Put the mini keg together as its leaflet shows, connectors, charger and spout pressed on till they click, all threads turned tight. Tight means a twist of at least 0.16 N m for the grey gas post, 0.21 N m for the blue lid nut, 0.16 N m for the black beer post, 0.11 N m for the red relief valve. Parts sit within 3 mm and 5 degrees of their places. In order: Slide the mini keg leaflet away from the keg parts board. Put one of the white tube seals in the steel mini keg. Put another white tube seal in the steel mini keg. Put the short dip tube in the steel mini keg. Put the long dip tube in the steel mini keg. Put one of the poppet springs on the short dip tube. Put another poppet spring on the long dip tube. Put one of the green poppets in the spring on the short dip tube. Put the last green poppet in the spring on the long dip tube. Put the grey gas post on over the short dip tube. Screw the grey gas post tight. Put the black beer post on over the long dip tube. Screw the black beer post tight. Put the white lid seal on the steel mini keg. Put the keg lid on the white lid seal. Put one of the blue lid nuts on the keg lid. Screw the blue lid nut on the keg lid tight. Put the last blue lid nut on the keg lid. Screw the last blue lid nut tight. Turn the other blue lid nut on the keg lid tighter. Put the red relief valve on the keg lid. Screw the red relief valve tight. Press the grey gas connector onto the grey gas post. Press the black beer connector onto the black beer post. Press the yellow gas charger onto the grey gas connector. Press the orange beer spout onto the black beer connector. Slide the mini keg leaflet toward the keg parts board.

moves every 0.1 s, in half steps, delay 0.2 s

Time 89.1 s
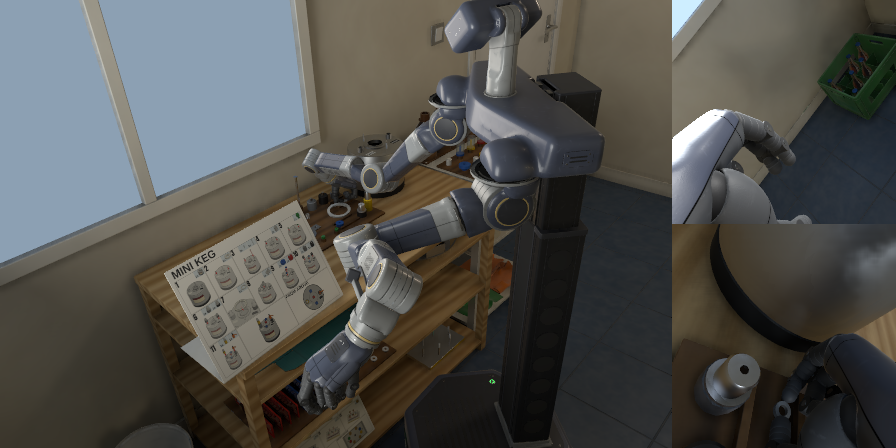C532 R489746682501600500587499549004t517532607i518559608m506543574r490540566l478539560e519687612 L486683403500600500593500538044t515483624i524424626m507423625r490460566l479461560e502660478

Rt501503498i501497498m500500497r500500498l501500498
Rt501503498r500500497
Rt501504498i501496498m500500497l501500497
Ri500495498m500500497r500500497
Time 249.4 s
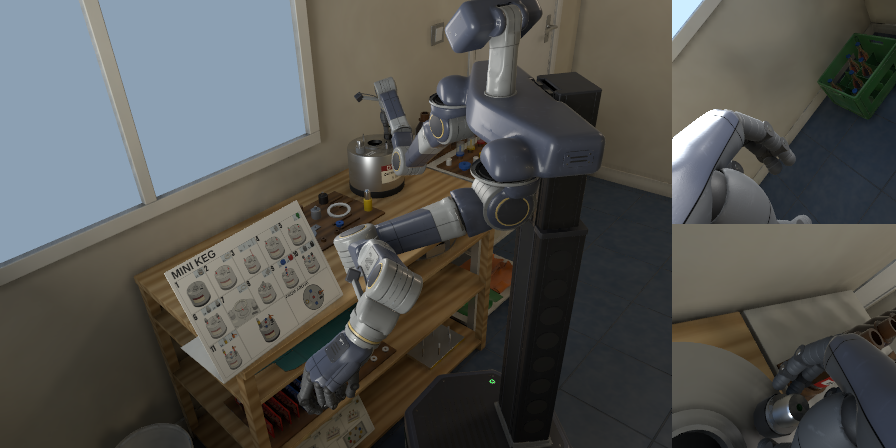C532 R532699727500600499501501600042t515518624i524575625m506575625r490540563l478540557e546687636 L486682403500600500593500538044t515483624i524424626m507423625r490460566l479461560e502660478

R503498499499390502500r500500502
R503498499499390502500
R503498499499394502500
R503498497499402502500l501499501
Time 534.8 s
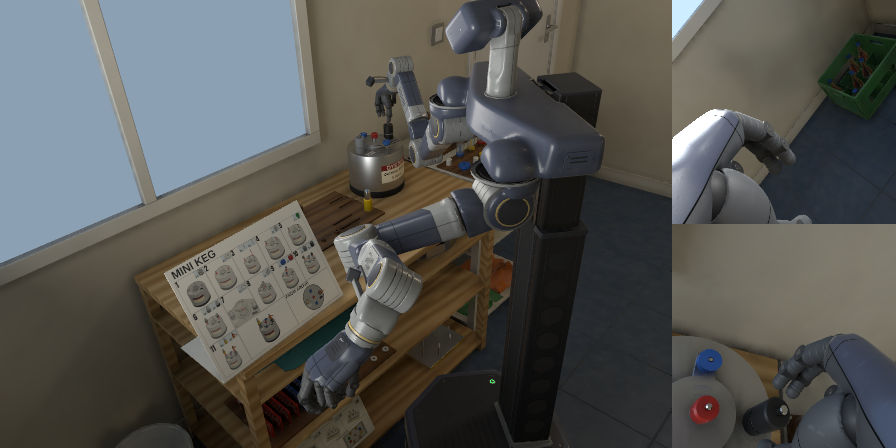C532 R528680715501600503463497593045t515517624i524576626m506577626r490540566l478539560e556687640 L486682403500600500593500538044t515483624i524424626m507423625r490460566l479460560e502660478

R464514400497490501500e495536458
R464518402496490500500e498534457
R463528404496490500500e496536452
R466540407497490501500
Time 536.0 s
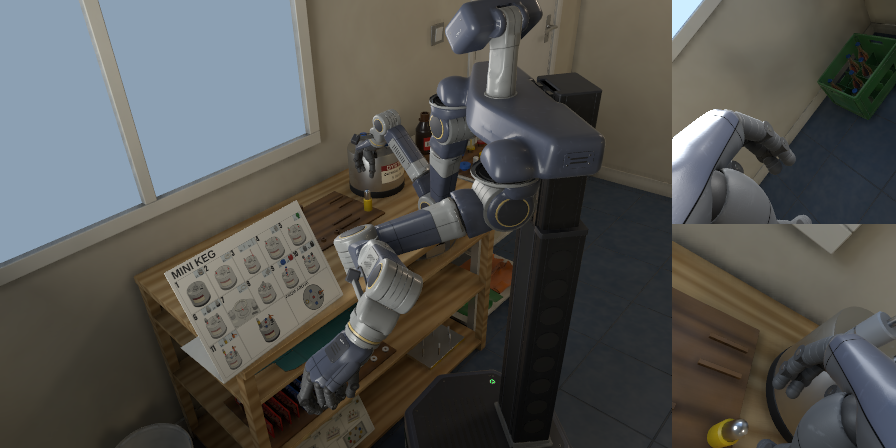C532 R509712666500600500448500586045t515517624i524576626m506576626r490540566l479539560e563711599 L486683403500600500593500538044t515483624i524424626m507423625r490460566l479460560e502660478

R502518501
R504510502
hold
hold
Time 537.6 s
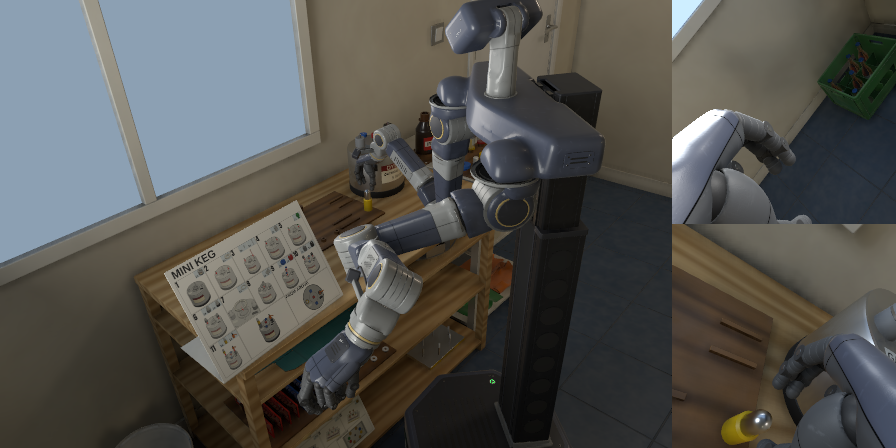C532 R508722666500600500447500585043t515518624i524575626m506575626r490540566l479539560e566712593 L486683403500600500593500538044t515483624i524424626m507423625r490460566l479460560e502660478

R503546499
R503532499
R502520501
R502510501
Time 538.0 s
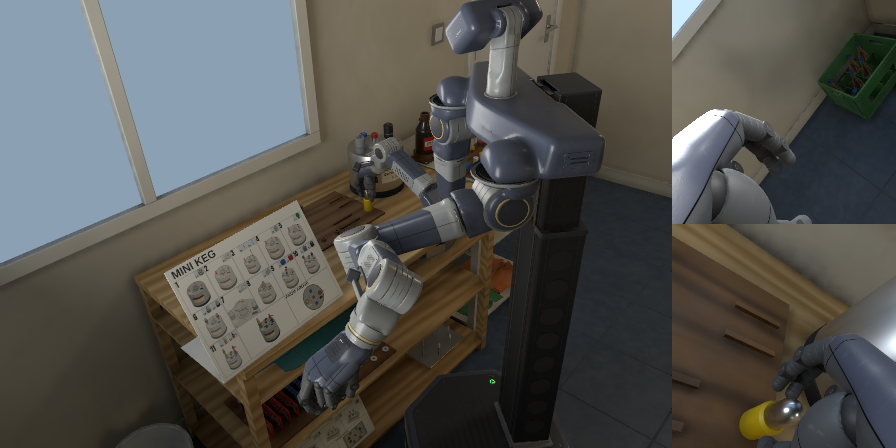C532 R508733665500600500447500585040t515519624i524574626m506574626r490540566l479539560e568712588 L486683403500600500593500538044t515483624i524424626m507423625r490460566l479460560e502660478

hold
hold
hold
Rt500504500i500494500m500494500
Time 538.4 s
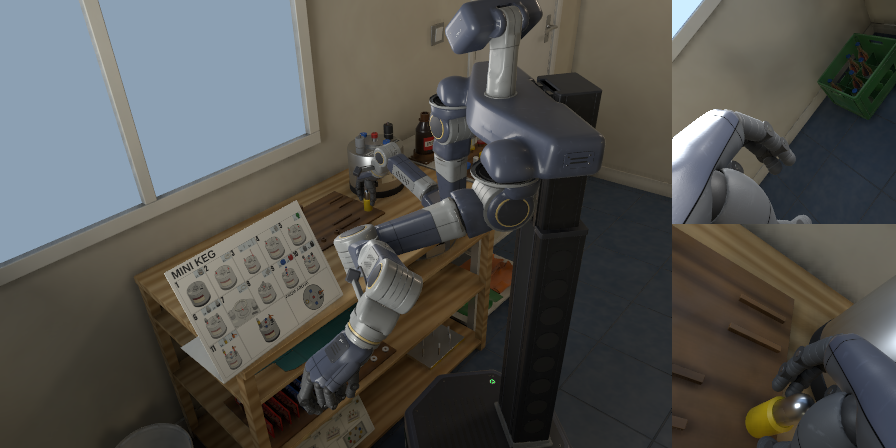C532 R508735666500600500447500585040t515519624i524574626m506574626r490540566l479539560e568712588 L486683403500600500593500538044t515483624i524424626m507423625r490460566l479460560e502660478

R501500498
Rt500504500i500494500m500494500
Rt500504500i500494500m500494500
Rt500504500i500494500m500494500
Rt500504500i500494500m500494500
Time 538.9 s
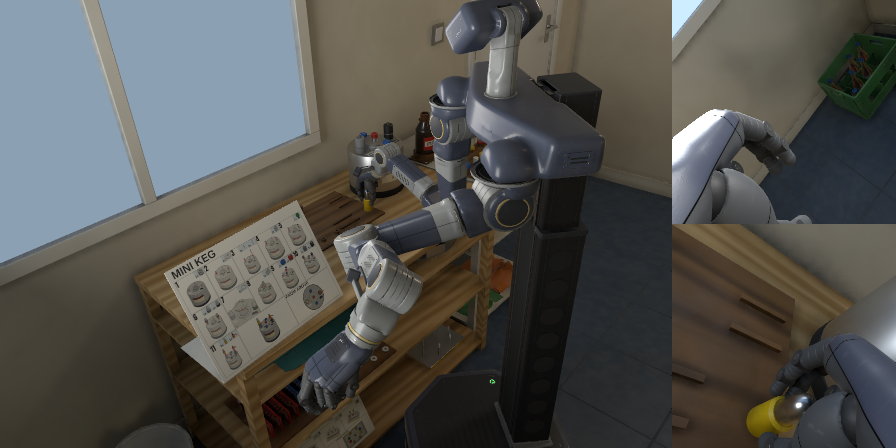C532 R508735665500600500447500585027t515524624i524565626m506566626r490540566l479539560e568712587 L486683403500600500593500538044t515483624i524424626m507423625r490460566l479460560e502660478

Rt500500499m500499499
Rt501513497i499494498m500493497r500500499l500500499
Rt502526492i498489496m499488495r500500497l500500497
Rt504536487i497485494m499484493l501500497
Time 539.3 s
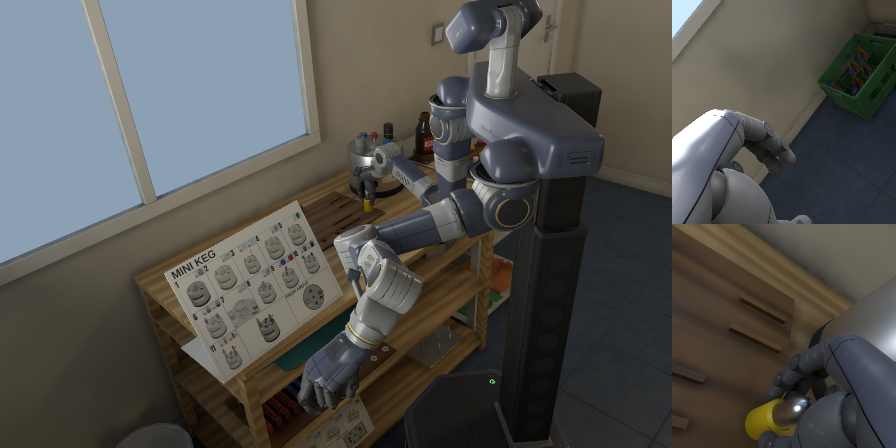C532 R508735665500600500447500585024t515524624i524562626m507564626r490540566l479539559e568712588 L486683403500600500593500538044t515483624i524424626m507423625r490460566l479460560e502660478

R502498501t504534487r500500497
Rt504534487i497483494m499483492r500500497l501501497
Rt503527491i498486495m500486494
Rt502524492i498488496m500487495r500500497l500500498
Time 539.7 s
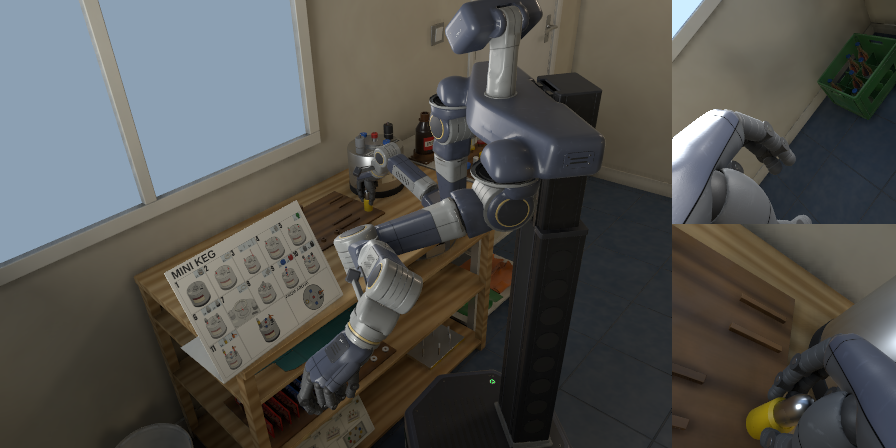C532 R508735665500600500447500585021t515527624i524562626m505563625r490540561l479539555e568712588 L486683403500600500593500538044t515483624i524424626m507423625r490460566l479460560e502660478

Rr500501497l500500498
Rl500500498
hold
Rr500501498l500501499
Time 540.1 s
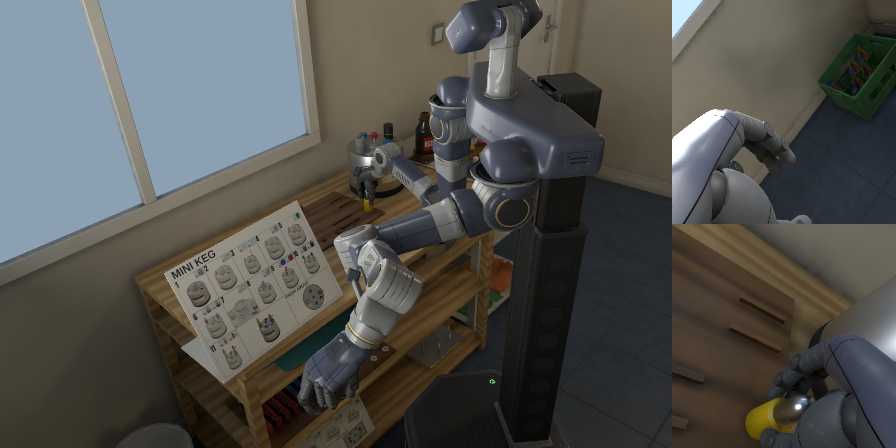C532 R508735665500600500447500585022t515526624i524563626m506564626r490541558l479540553e568712588 L486683403500600500593500538044t515483624i524424626m507423625r490460566l479460560e502660478

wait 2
R503478499r499501499l500501499
R502454501
R501428503
R499408506t502526491i498487495m499486494r500501499
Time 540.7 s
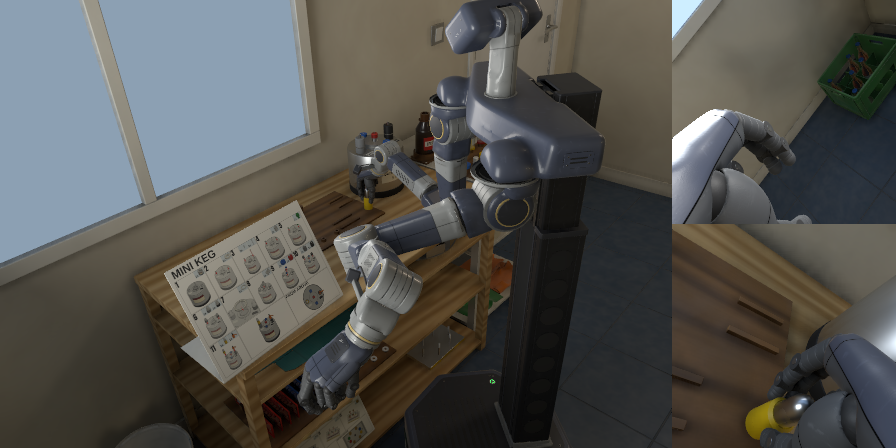C532 R508728666500600500447500585022t515526624i524563626m506564626r490542556l478541551e567712589 L486683403500600500593500538044t515483624i524424626m507423625r490460566l479460560e502660478

R501398512t503529489i498485494m499485493e475488574
R502398521500502500500t503532488i497483494m499483493
R500400529t503534487i497483494m499483492
R499402537
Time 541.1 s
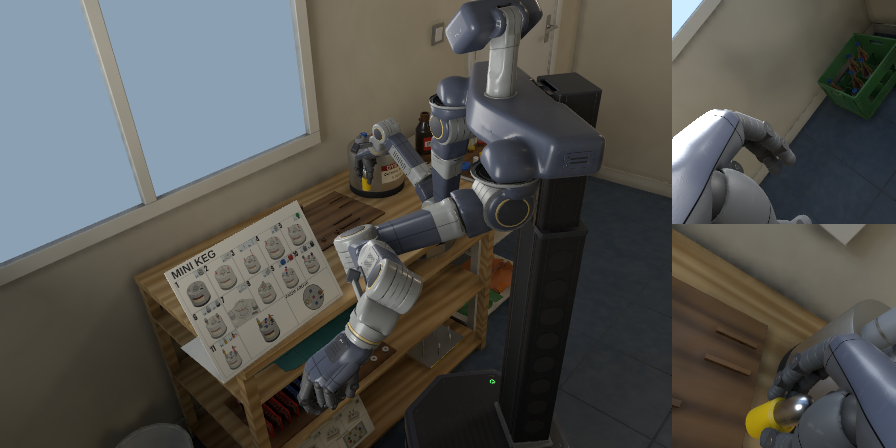C532 R508709668500600500448500585021t515527624i524562625m506564626r490543556l478541551e562709604 L486683403500600500593500538044t515483624i524424626m507423625r490460566l479460560e502660478

R498408547500502500500
R496412556
R496418562500502500500
R499424570500504500500
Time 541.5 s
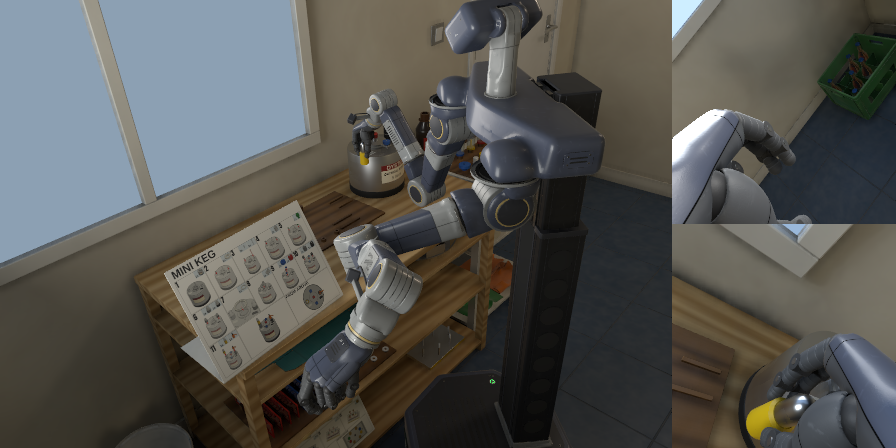C532 R507689678500600500449500586021t515527624i524562625m505563626r490543556l478541551e553700624 L486683403500600500593500538044t515483624i524424626m507423625r490460566l479460560e502660478

R497428573
R495432573500504500500e484432563
R498456563
R500484548502502501500
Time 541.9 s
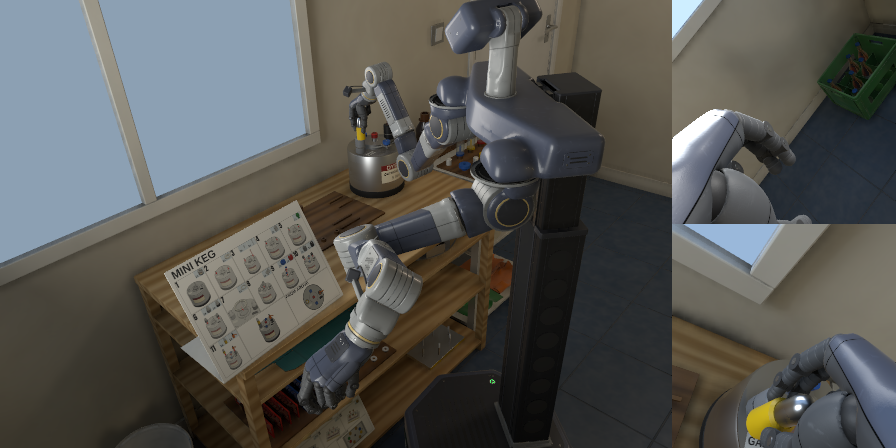C532 R506674694501600499451501587021t515527624i524562625m505563626r490543556l478541551e547685639 L486682403500600500593500537044t515483624i524424626m507423625r490460566l479460560e502660478

R501506527
R501514507
R501514498
R502508496
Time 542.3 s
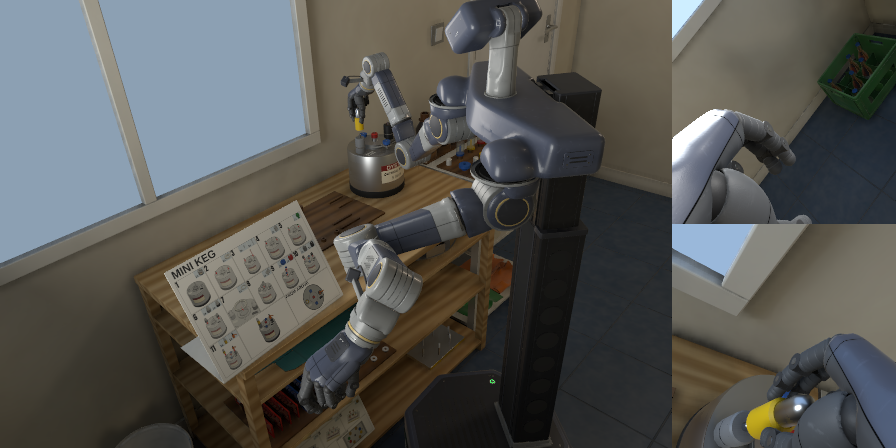C532 R505674701500600500452500588021t515527624i524562625m505563626r490543556l478541551e547682642 L486682403500600500593500538044t515483624i524424626m507423625r490460566l479460560e502660478

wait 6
R502498496
hold
hold
hold
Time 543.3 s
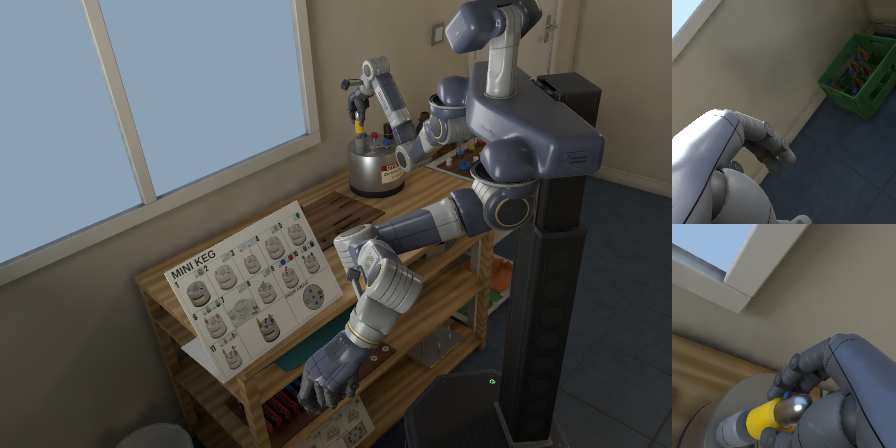C532 R505675701500600500452500588021t515527624i524562625m505563626r490543556l478541551e547684641 L486682403500600500593500538044t515483624i524424626m507423625r490460566l479460560e502660478

R503506499t502533487i497483493m501483492
R501514498
R501514498
R502512496502500501500
R503514497
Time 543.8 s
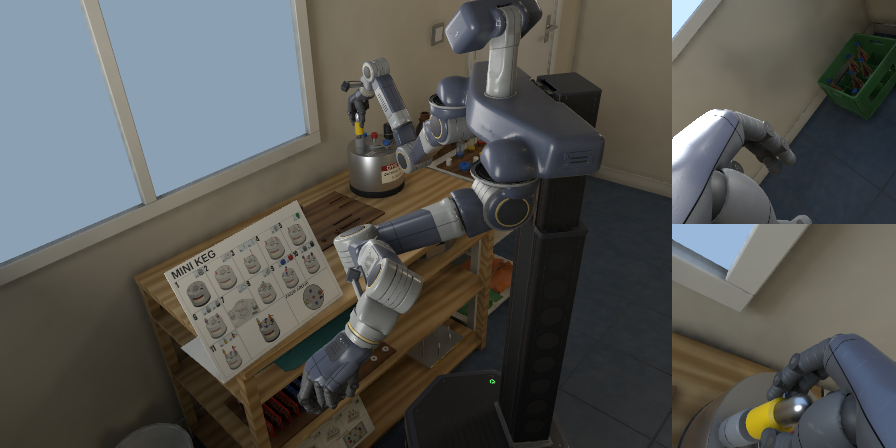C532 R505677701500600500452500588021t514527624i525561625m507564626r490543556l478541551e548685639 L486682403500600500593500538044t515483624i524424626m507423625r490460566l479460560e502660478

R503516499
R503518499
R503520499
R503522499
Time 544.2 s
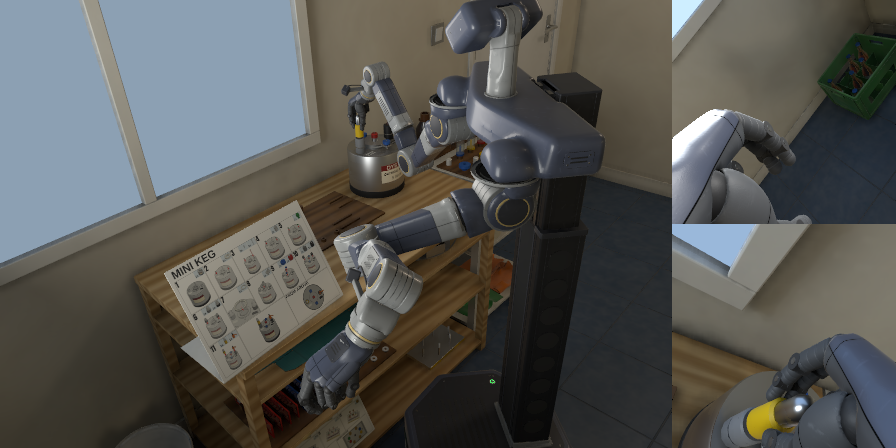C532 R505679701500600502452498588021t513527624i525561625m507564626r490543556l478541551e548687638 L486683403500600500593500538044t515483624i524424626m507423625r490460566l479460560e502660478

R503524499t505533487
R502528501
R502526501
hold
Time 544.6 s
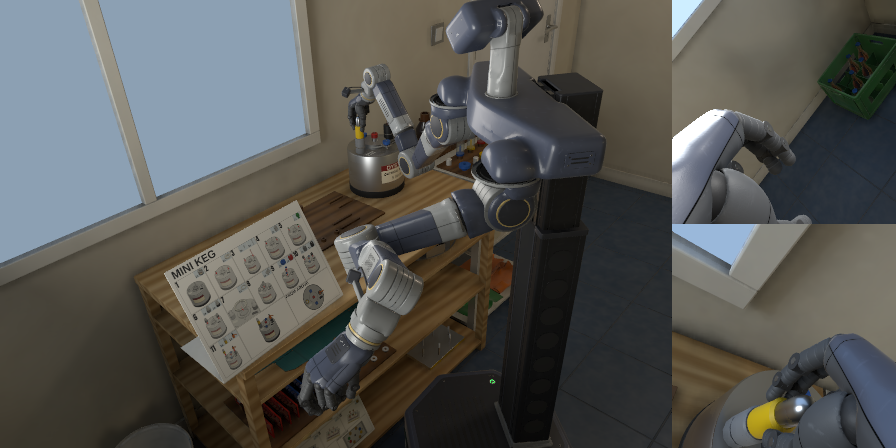C532 R505681701499600502452498588021t513527624i525561625m507564625r490543556l478541551e549688637 L486683403500600500593500538044t515483624i524424626m507423625r490460566l479460560e502660478

R503524499
R503514499
R503504499
R503496499
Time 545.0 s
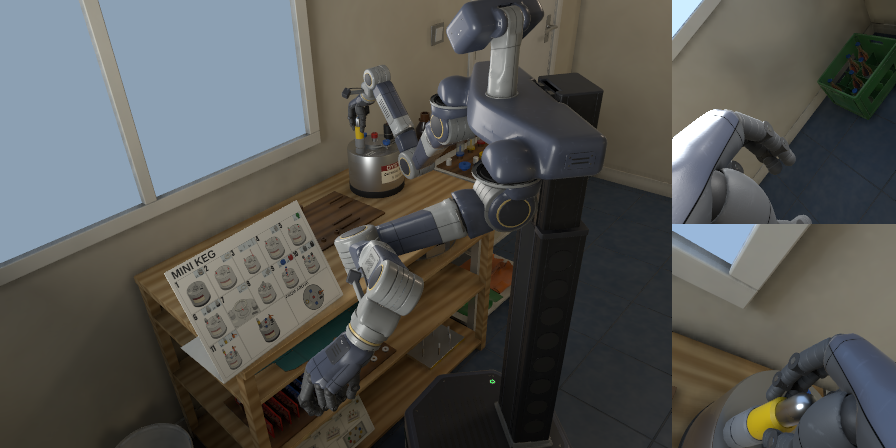C532 R505681701499600502452498588021t513527624i525561625m507564625r490543556l478541551e549688637 L486683403500600500593500538044t515483624i524424626m507423625r490460566l479460560e502660478

R503488499
R503488499
hold
hold
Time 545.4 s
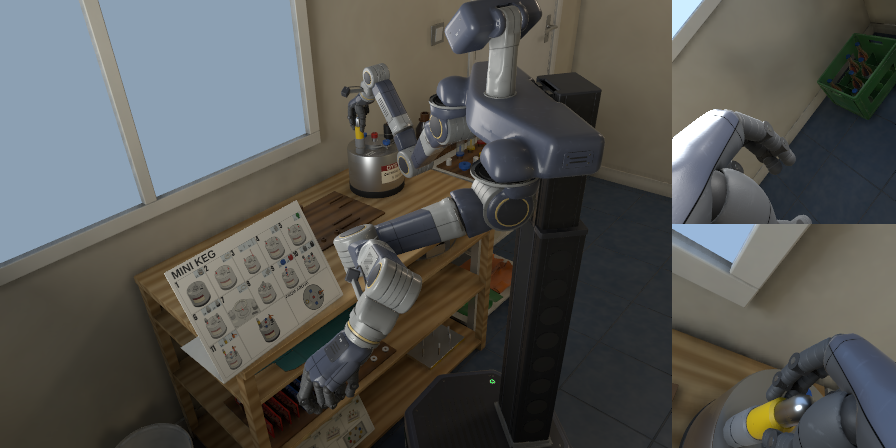C532 R505680701500600500452500588021t513527624i525561625m507564626r490543556l478541551e548687638 L486682403500600500593500537044t515483624i524424626m507423625r490460566l479460560e502660478

hold
R503496497500500500500
hold
hold
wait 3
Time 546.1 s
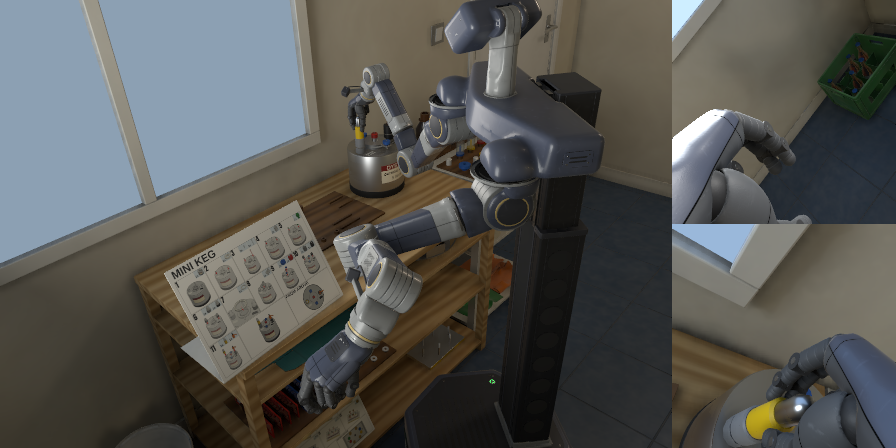C532 R505680701500600500452500588022t513527624i525562625m507565626r490543556l478541551e548687638 L486682403500600500593500538044t515483624i524424626m507423625r490460566l479460560e502660478

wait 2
Rt505532488i496485495
R503498497t502516496i498493498m499491497
Rt500499500i500500499m500500501
Rt500498500i500501500m500501500
Rt500497500i500502500m500503500
Rt500497500i500503500m500504499
Rt501493500i500510500m500508499r500498502l500499501
R501498498t501489500i499517499m500513499r500499504l500499503
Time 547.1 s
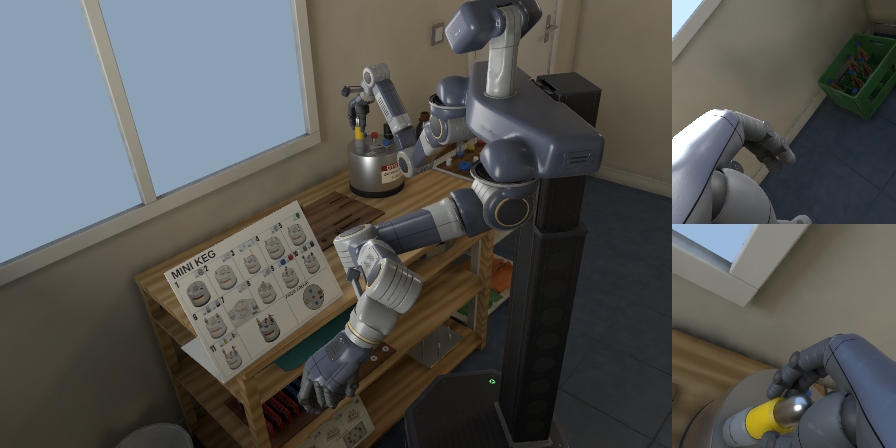C532 R505680701500600500452500588028t513524624i525565625m507568626r490543556l478541551e548687638 L486682403500600500593500538044t515483624i524424626m507423625r490460566l479460560e502660478

Rt501491500i499513500m500510500r500498507l501497504
Rt501495500i499506500l501499505
Rt501499500r500500504
Ri499500500r500500502l500500503
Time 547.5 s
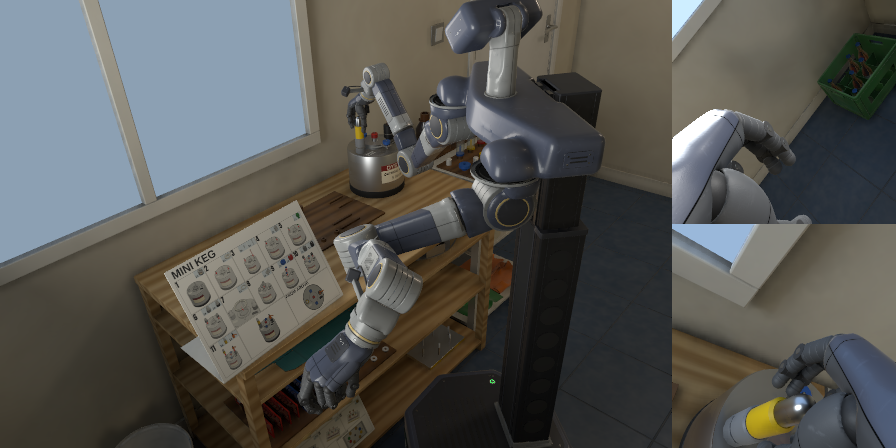C532 R505680701500600500452500588051t514514624i525580625m507580625r490541561l478539554e548687638 L486683403500600500593500538044t515483624i524424626m507423625r490460566l479460560e502660478

Rr500500502
Rl500500502
Rr500500502
R503482499r500499501
R503458499
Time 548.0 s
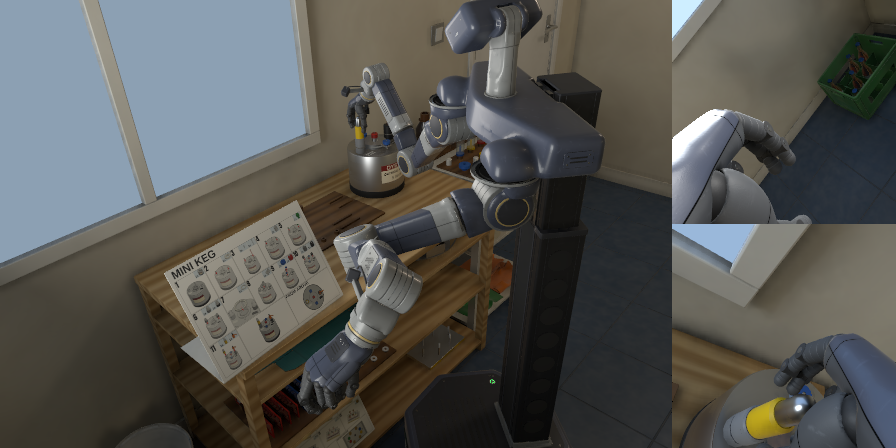C532 R505680701500600500452500588052t515514624i524580625m507580626r490541565l478539559e548687638 L486683403500600500593500538044t515483624i524424626m507423625r490460566l479460560e502660478

R503440499
R502432496
R492444488500496500500
R476464476500486500500
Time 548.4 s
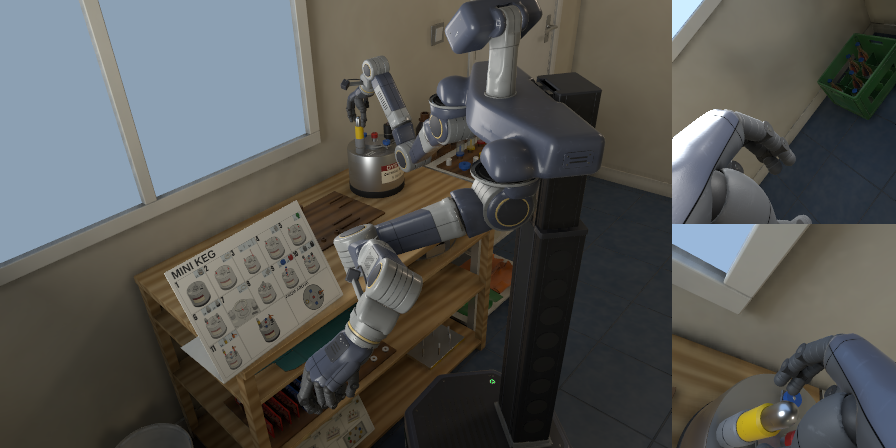C532 R505671701500600500452500588052t515514624i524580625m507580626r490540566l478539559e546680643 L486682403500600500593500538044t515483624i524424626m507423625r490460566l479460560e502660478

R457498460500476500500
R445534448500468500500
R439554441499466502500
R437558440499466502500
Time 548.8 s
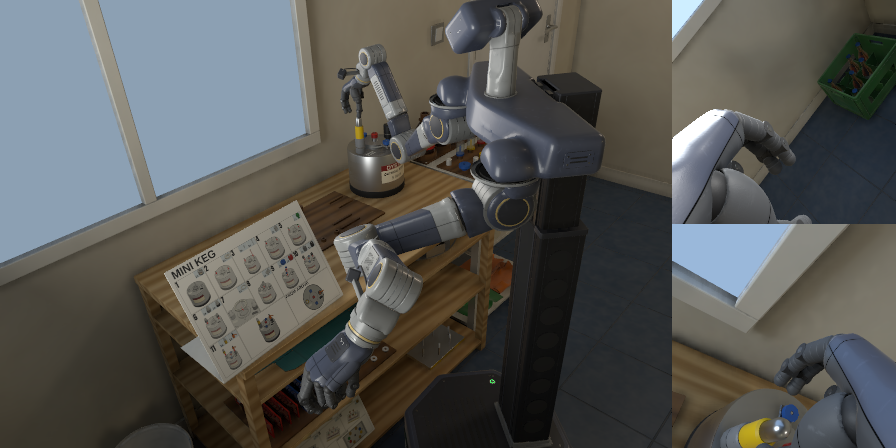C532 R496668693501600501438500579052t515514624i524580625m507580626r490540566l478539559e542680641 L486683403500600500593500538044t515483624i524424626m507423625r490460566l479460560e502660478

R437556440500464500500
R439556441500464500500
R438556443499466502500
R438556443499466502500e502526472
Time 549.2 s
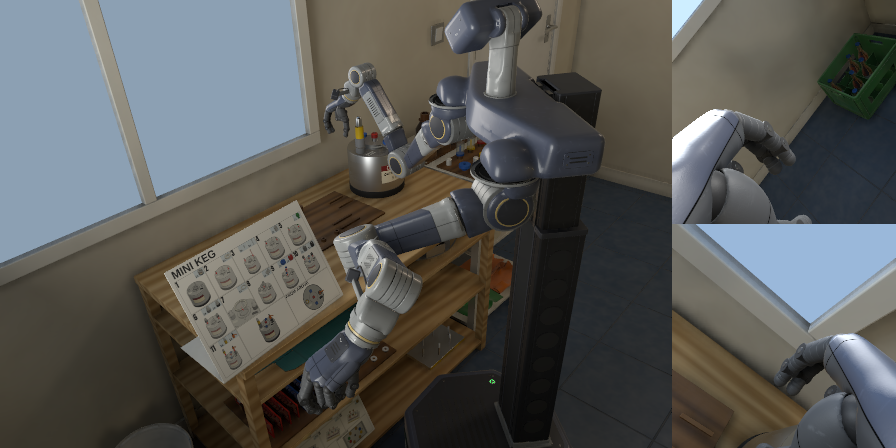C532 R484680682501600500422500562052t515514624i524580625m507580626r490540566l478539559e541688633 L486683403500600500593500538044t515483624i524424626m507423625r490460566l479460560e502660478

R439558441500466500500
R439558441500466500500
R436556442501464503500
R438556443501464503500
